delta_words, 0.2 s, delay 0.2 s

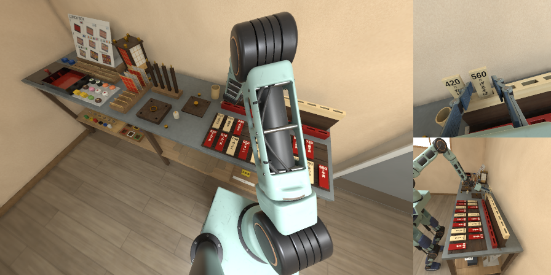R 219 507 706, 38 36 85, 91 0 -41, 55. Base. Camera 718, 0 85 53, 100 0 0

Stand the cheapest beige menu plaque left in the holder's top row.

R left 5 up 2 near 11 tipnear 2 ccw 1 tipleft 1 B500500500
